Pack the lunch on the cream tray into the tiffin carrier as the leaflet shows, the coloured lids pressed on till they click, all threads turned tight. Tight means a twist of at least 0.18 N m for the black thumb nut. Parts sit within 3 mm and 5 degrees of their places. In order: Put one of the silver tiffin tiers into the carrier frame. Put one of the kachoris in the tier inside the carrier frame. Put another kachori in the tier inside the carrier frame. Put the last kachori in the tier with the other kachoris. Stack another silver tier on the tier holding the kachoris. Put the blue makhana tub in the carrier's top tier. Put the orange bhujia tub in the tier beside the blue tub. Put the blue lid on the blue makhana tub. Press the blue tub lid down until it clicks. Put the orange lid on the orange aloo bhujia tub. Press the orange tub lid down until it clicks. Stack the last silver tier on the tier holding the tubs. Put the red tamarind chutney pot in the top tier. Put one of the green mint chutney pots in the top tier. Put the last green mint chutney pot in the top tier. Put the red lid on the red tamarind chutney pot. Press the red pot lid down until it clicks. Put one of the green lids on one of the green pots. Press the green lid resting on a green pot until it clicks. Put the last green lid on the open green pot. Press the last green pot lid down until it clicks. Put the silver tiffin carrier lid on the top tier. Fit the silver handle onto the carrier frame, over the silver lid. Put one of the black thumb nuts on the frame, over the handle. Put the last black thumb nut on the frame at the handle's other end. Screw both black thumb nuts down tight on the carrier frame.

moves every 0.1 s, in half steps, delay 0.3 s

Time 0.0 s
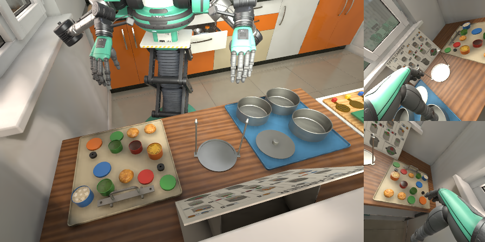C544 R427597418500600500487500401096t515488623i521606624m504606625r487607622l472604602e362579486 L542590404499600500514500599096t515512623i521394624m504394625r487393622l472396602e577595484

hold
B501501504
B505503515
B510507531
B515511545
B518514557
B521516566
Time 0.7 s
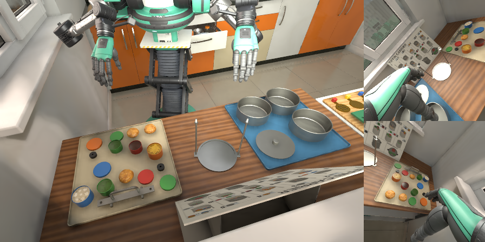C544 R432597415500600500491500400096t515488623i521606624m504606625r487607622l472604602e366579479 L548589406500600500509500600096t515512623i521394624m504394625r487393622l472396602e580595487

B522517572
B523518573
B522517572
B521516567
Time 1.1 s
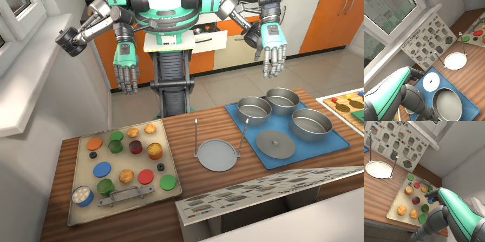C544 R461597400500600500510500400096t515488623i521606624m504606625r487607622l472604602e383579451 L576590412499600500491500600096t515512623i521394624m504394625r487393622l472396602e592595498

B518514558
B515511546
R497498503 B510507532
B505504517
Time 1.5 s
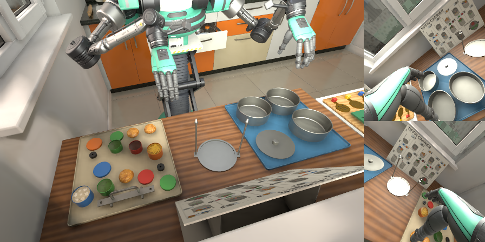C544 R493597390499600500529500404096t515488623i521606624m504606625r487607622l472604602e406579425 L604590425499600500471500596096t515512623i521394624m504394625r487393622l472396602e602595513

L494496502
hold
hold
hold
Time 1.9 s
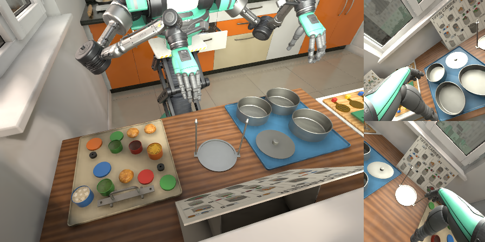C544 R503597389499600500535500406096t515488623i521606624m504606625r487607622l472604602e415579418 L612590431499600500465500594096t515512623i521394624m504394625r487393622l472396602e605595518

hold
hold
hold
hold
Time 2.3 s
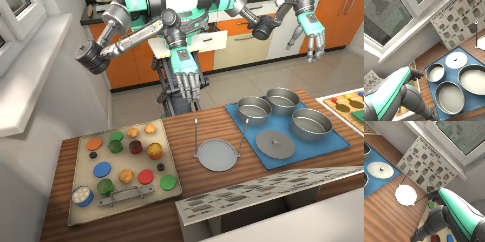C544 R503597389500600500535500406096t515488623i521606624m504606625r487607622l472604602e414579419 L611590431499600500466500594096t515512623i521394624m504394625r487393622l472396602e605595518

hold
Li501500500r500511501l500502501
Li502500500m501500500r500542494l502524507
Lm502500500r502564467l506554496
Li502500500m502500500r503553448l507562468
Lr502526452l504540454
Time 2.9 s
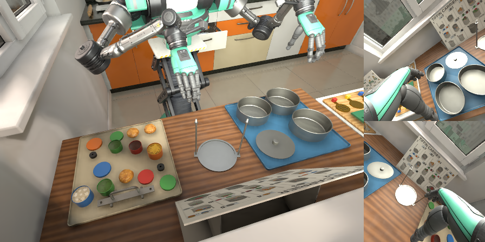C544 R503597389500600500535500406096t515488623i521606624m504606625r487607622l472604602e414579419 L611590431499600500466500594096t515512623i522394624m504394625r487399622l472397603e605595518

Ll502514464
Lr500500492
Lr500499497l501500497
Rm500498500 Ll501500498
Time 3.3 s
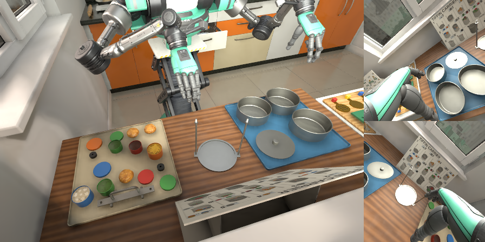C544 R503597389500600500535500406096t515488623i521606624m504606625r487607622l472604602e414579419 L611590431499600500466500594096t515512623i524395624m506394625r490460571l478462570e605595518

Ri498500500m500481499r500489501l500498501 Ll501500498
Ri496500500m500456485r500458494l502476507
Ri495500500m502444462r502436467l506446496 Ll500500498
Ri496500500m502457456r503447447l507438468
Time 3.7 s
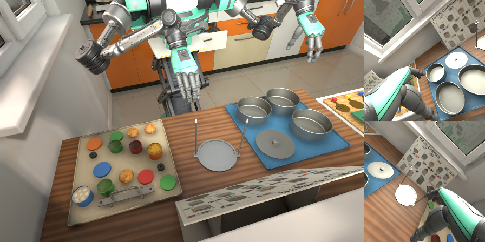C544 R503597389500600500535500406096t515488623i521606624m504602625r487605622l472604602e414579419 L611590431499600500466500594096t515512623i524395624m506394625r490460566l479462562e605595518

Rm502480467r502475452l504460454
Rl502486464 Ll500499499
Rm500498493r500500493
Ri500497501m500500495r500500497l501501493 Li500502501
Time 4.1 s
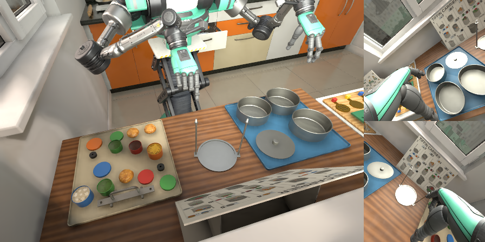C544 R503597389500600500535500406072t515488623i516605624m506544582r490540574l478539578e414579419 L611590431499600500466500594096t515512623i524395624m506394625r490459566l479462561e605595518

R495506497500498503500t500506501i500489501 L497510500499504498500t500494501i500509501m500506500
R488518489498492507500t500511501i500484501 L494528499496510498500t500489501i500514501m500512500
R471530474493488511500t500512501i500486500 L484544500492520499500t500489501i500512500m500512500
R452536457491486515500t500513500i500489500 L472552500489528499500t500488500i500510499m500512500
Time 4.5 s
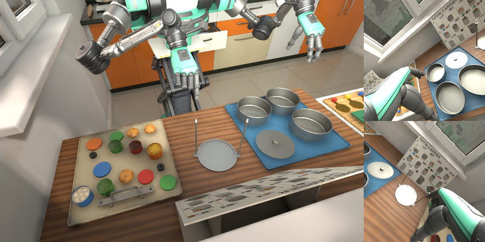C544 R503597389499600500535500407069t515489623i515601625m506543574r490540566l479539560e414579419 L611590431500600500467500594096t515511623i524397625m506395625r490459566l478461560e604596519

R436538444493484516500t500512500 L462552500487534497500t500487500i500511500m500512500
R428538437491484515500t500514501i500485500m500500499r500500499l500500499 L455548498486536496500t500487500i500512500m500512500
R427536436490484513500t500502500i500499500m501500500r500500501l500499500 L452548498485536497500t500487500i500513500m500512500
R427536436490484513500t500506500i500495500r500500501 L451548496484536500500t500488500i500512500m500512500
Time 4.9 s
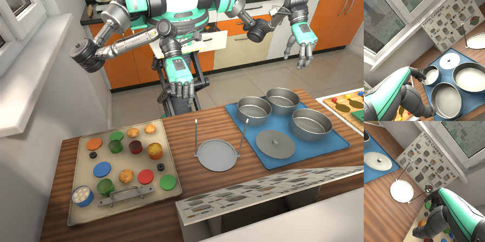C544 R493604380489599495545500411045t515505624i516585625m506544574r490540566l479539559e406577422 L606601431500600492485508599069t515496624i524413625m506411625r490459566l478461560e598603526

R428538437490484513500t500499499i500506500m500500501r500500501l500500501 L451550496484538503500t500490500i500505500m500512500
R430540436490486513500 L449552498485538504500t500491500i500505500m500505500
R430542436490486513500t500498500 L452558498485536504500t500498500i500503500m500505500
R430544436490486510500 L453564497487534503500t500497500
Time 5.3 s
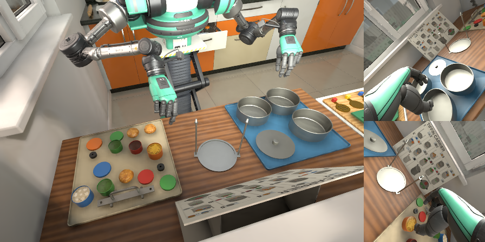C544 R478612366481597486555499417035t515512624i515580625m507544574r490540566l478539560e396574428 L596611429498598481511519598040t515481624i524428625m506426625r490459566l478461560e590608534

R429548439490486510500 L459566497488532504500t500497499m500503499
R431550440489486512500e486490511 L466564499490528503500t501487497i499506499m500507498r500500498l501500498e472514510
R436554444489486512500 L476554499493520504500t500498500i500502500m500502500r500501500l501500500
R439554447489486509500 L484542500495514504500t501492499i499505499m500504499r500500498l500500498
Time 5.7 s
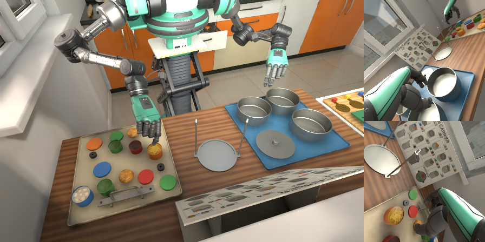C544 R462622352474594477564499423039t515510624i515583625m506544574r490540566l478539560e391572432 L585624428489596473534529589031t515477624i524430625m506430625r490459566l478461560e584611538

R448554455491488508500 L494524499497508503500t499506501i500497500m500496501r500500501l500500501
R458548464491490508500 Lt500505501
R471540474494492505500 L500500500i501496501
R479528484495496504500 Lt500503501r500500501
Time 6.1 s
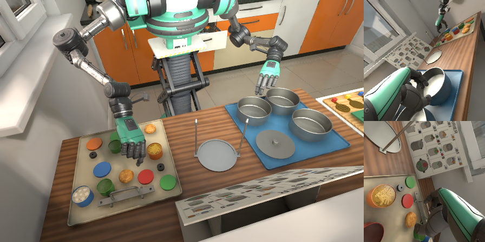C544 R449633340470590468571499430039t515510624i515583625m506544574r490540566l478539560e391573433 L582633428484594470543534584020t516470623i523435625m506434624r490460564l478461559e580613539

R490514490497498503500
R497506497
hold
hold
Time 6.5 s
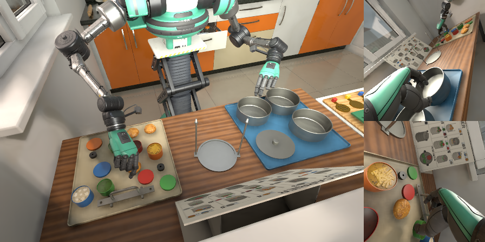C544 R444639336468588464574499432039t515510624i515583625m506544574r490540566l478539560e391575433 L582633428484594470543534583031t515476625i524430626m506430625r490460566l479461560e580613539

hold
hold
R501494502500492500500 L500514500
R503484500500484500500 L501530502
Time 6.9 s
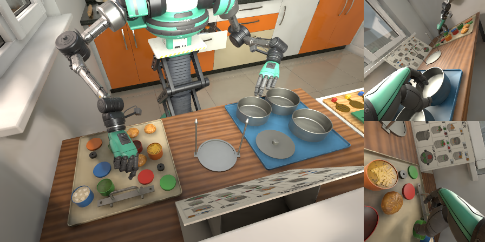C544 R445639336468588464574499433039t515510624i515583625m506544574r490540566l478539560e392575433 L582633428484594470543534584031t515476625i524431626m506430625r490460566l479461560e580613539

R504470505500476500500 L501538502
R506460511500468500500 L501536502
R504458520500462500500 L500530500
R502458527500462500500 L500522500
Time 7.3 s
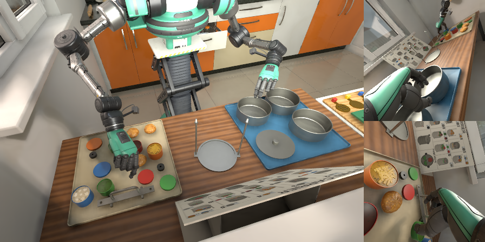C544 R445636336472588460580499441039t515510624i515583625m506544574r490540566l478539560e390572434 L582638428484594470543534584031t515476625i524431626m506430625r490460566l479461560e579614540

R498464535500460500500 L500512500
R497468541502460499500
R495474548502460499500
R493478552500460500500
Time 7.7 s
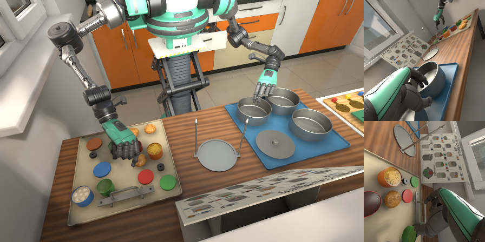C544 R446628342484587454594499465039t515510624i515583625m506544574r490540566l478539560e385566437 L582643428484594470543534584031t515476625i524431626m506430625r490460566l479461560e578614540

R490482554500460500500
R490484557502460499500
R488490561503460500500
R488494561501460502500
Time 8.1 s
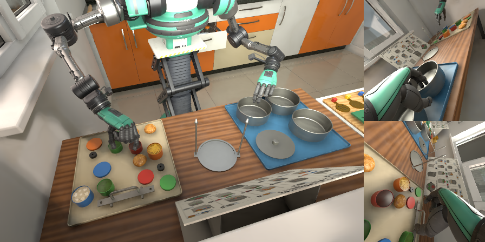C544 R445623352498587451600499493039t515510624i515583625m506544574r490540566l478539560e380560443 L582643428484594470543534584031t515476625i524431626m506430625r490460566l479461560e578614540

R488500561500460500500
R487504563502460499500
R485508561503460500500
R485514561501460502500
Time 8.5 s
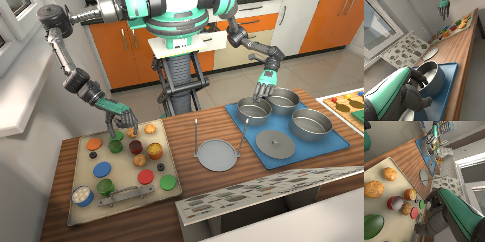C544 R444621364511587452598499522039t515510624i515583625m506544574r490540566l478539560e377554449 L582643428484594470543534584031t515476625i524431626m506430625r490460566l479461560e578614540

R487520560501460502500
R487526557502460499500
R488534549502460499500
R487544541501462502500
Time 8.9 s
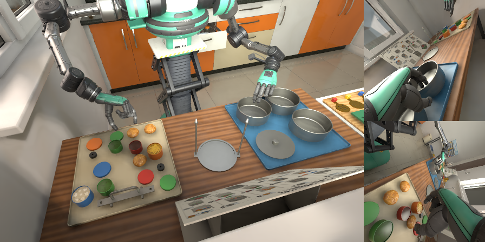C544 R441624377524587457587500549039t515510624i515583625m506544574r490540566l478539560e375550452 L582643428484594470543534584031t515476625i524431626m506430625r490460566l479461560e578614540

R493548532501466502500
R494546521500474500500
R496540511500482500500
R499532506500488500500
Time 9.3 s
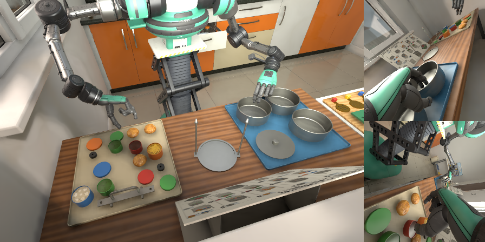C544 R439632387535587466571499570039t515510624i515583625m506544574r490540566l478539560e376553450 L582643428484594470543534584031t515476625i524431626m506430625r490460566l479461560e578614540

R501518502500492500500
hold
hold
hold
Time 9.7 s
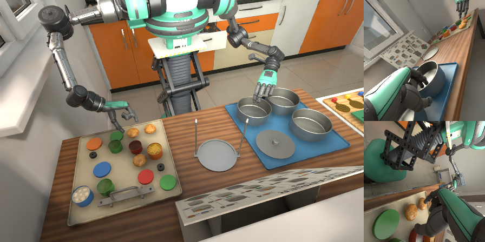C544 R439639388539587469563499578039t515510624i515583625m506544574r490540566l478539560e377557448 L582643428484594470543534584031t515476625i524431626m506430625r490460566l479461560e578614540

hold
Lt500496500i500504500m500502500
Lt500493500i500506500m500504500
Li500506500m500505500
Lt500494500i500506500m500505500
Lt500495500i500506500m500505500
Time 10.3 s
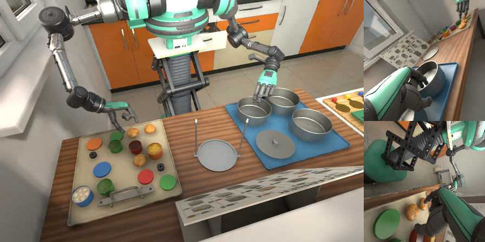C544 R439639388539587469563499578039t515510624i515583625m506544574r490540566l478539560e377557448 L582643428484594470543534584028t515474625i524432626m506431625r490460566l479461560e578614540

Lt500495500i500506500m500505500
Lt500495500i500506500m500505500
Lt500495500i500506500m500505500
Lt500495500i500507500m500505500
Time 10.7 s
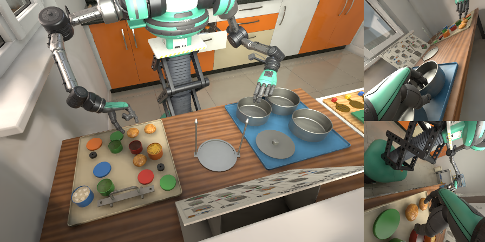C544 R439639388539587469563499578039t515510624i515583625m506544574r490540566l478539560e377557448 L582643428484594470543534584014t515467625i524440626m506437625r490460566l479461560e578614540

Lt500495499m500505500
Lt500499499i499502499m500505500
Lm500505500
Lt501488496i498509497m500504498l500500499
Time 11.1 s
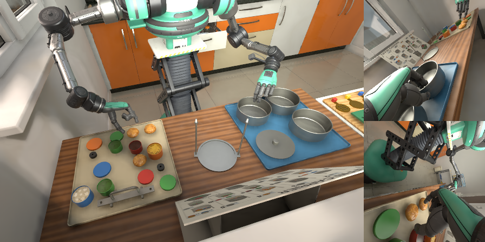C544 R439639388539587469563499578039t515510624i515583625m506544574r490540566l478539560e377557448 L582643428484594470543534584004t515463625i525445627m506443625r490460566l479461560e578614540

Lt503470487i496516494m499511493r500500497l500500498
Lt506456475i493523489m499518487l501500497
Lt508453471i492525488m498521486r500500497
L500496500r500500497l501499497
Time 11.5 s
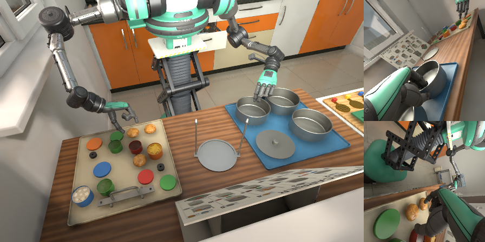C544 R439639388539587469563499578039t515510624i515583625m506544574r490540566l478539560e377557448 L582643428484594470543534584001t515463624i524448626m506446626r490460566l478461559e578614540

L498478501500498500500i492523488r500500497
L495456497500496500500t509454470i493521489m498521486l500500498
L473438483500490500500t510454470r500500497l500500498
L449434466500484500500e491512476
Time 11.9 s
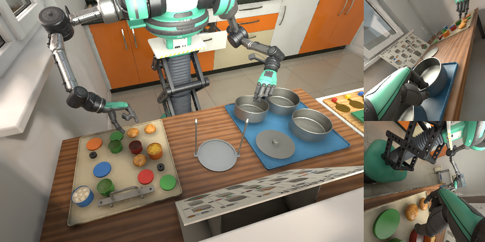C544 R439639388539587469563499578039t515510624i515583625m506544574r490540566l478539560e377557448 L582642428484594471543533584000t513461624i524451625m507446625r490460562l479460556e578614540

L425446453498482501500m498522485r500499497l500499498e476522461
L412464443498480501500e462528451
L407482439498480501500e450532445
L404494439497480500500r500499498l500499498e438532443
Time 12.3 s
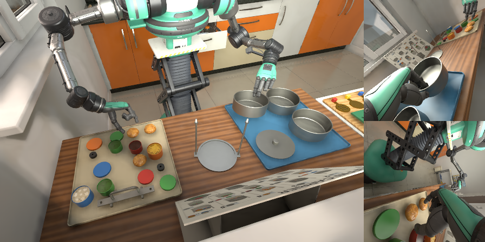C544 R439639388539587469563499578039t515510624i515583625m506544574r490540566l478539560e377557448 L575630423487594470536533587000t513460624i524450626m506446625r490460559l479460554e577616535

L404506439497480500500e426528444
L405512438498480501500e437518445
L408520438500480500500t511455471r500498499e464506449
L412528443499482498500e485500450
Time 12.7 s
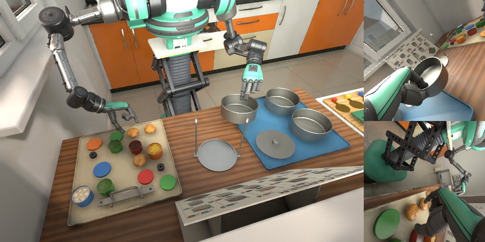C544 R439639388538587469563499578039t515510624i515583625m506544574r490540566l478539560e377557448 L555628410491594468523533591000t513460624i524450626m506446625r490459557l478459552e565623523

L425530453497484500500e494498458
L441532463497486500500e498498463
L460526473498490501500e504494471
L475522485500494500500e509494480
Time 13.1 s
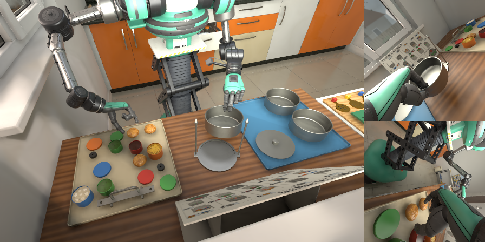C544 R439639388539587469563499578039t515510624i515583625m506544574r490540566l478539560e377557448 L536632397496594467511533594000t513460624i524450626m506446625r490457556l478458551e559623512

L489510493e507496489
Le503500497
L500500500498500501500
Lm498523484
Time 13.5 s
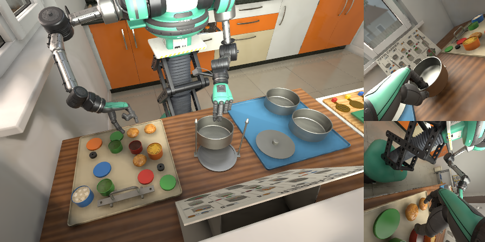C544 R439639388539587469563499578039t515510624i515583625m506544574r490540566l478539560e377557448 L528637392498594467505533594000t513460624i524450626m506446625r490457556l478458551e560622507

hold
R500502500 L502500499
R503514500501502502500 L507504486506500501500e517490476
R507528499 L512508470513500503500e532480451
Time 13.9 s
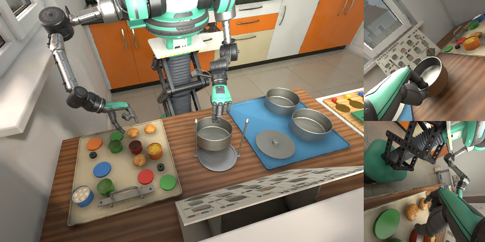C544 R439639388539587469563499578039t515510624i515583625m506544574r490540566l478539560e377557448 L528637392498594467504533594000t513460624i524450626m506446625r490457556l478458551e560622507

R506536498 L516510453515500503500e540470432
R503538497 L514512445514500501500e530468429
R502532499501500502500 L509506444e519470438
R501524502 L500504453501500502500t512455470i493521489e514474450
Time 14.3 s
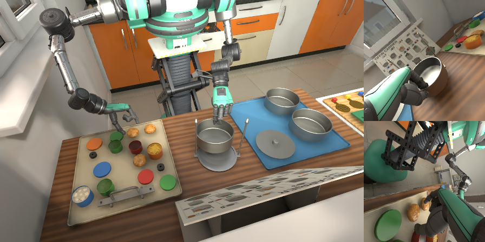C544 R440643388538587470564499577039t515510624i515583625m506544574r490540566l478539560e378560446 L529639388497596472504528596000t513460624i524450626m506446625r490457556l478458551e566619499

R500512503500500500500 L500508472e507486474
L501514489e501496492
L500512500
hold
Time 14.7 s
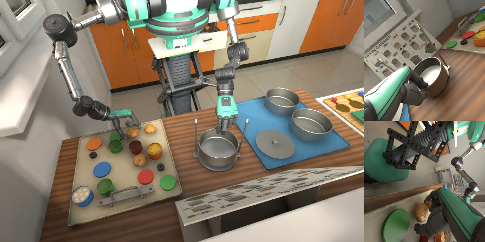C544 R440650388537588470564499577039t515510624i515583625m506544574r490540566l478539560e380563445 L531641377496597478504522597000t514460624i524450626m506446625r490457556l478458551e569614488

hold
hold
L499496498503498500500
L496490498506498501500e507488484
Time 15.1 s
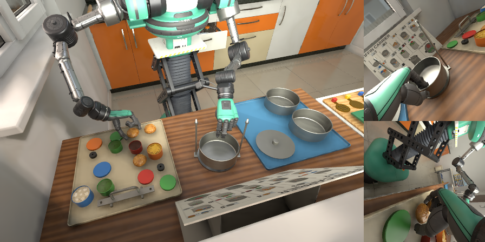C544 R440650388537588470564499577039t515510624i515583625m506544574r490540566l478539560e379563445 L531643377496597477504523597000t515460624i525450626m506446625r490457556l478458551e569614488

L494494499506500501500e513486481
L497504500504500499500e513488487
R500500500 L498506501503500500500
hold
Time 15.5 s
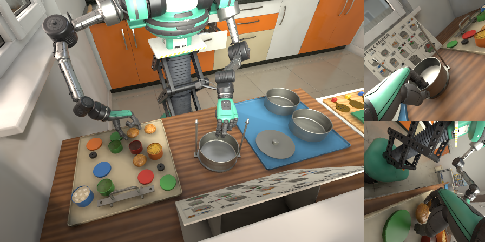C544 R440650388537588470564499577039t515510624i515583625m506544574r490540566l478539560e379563445 L530642376496598480503521598000t515460624i525449626m506446625r490457556l478458551e570612486

hold
L500500500
Rt500503500i500497500 Lt508464481i494516493m498519489
Rt500506500i500495500 Lt503487496i498506498m499507497
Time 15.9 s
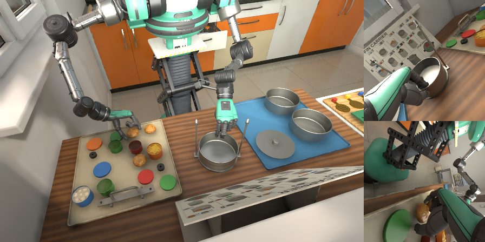C544 R440650388537588470564499577039t515510624i515583625m506544574r490540566l478539560e380563445 L530643377496598482504519598000t515460624i525449626m506446625r490457556l478458551e571611485

R503500500 Lt500501500i501500500m500499500
Rt500504500i500495500 L500502500t500501500i501499500
Rt500503500i500495500 Lt500501499i500498500m500498500
Rt500503500i500495500 Lt501501499i500496500m500498500
Rt500499500i499500500 Lt501504499i500492499m500494500r500501501l500501501
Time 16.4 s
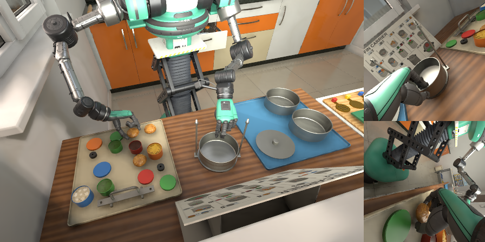C544 R440650388537588470564499577031t515515624i515578625m506544574r490540566l478539560e380564445 L530643376496598481504519598002t514463625i526448626m506444625r490457556l478458551e571611485

Rt500500499i499500500m500500499r500500499l501500499 Lt501509499i500484498m500489500r500501502
Lt500511500i500483499m500489500r500502506l501502505
Rt500502500i500498500m500500498r500500498 Lt500507500i499490499m500493500r500501504l501501504
Rl500500499 Lt500503501m500499500r500502507
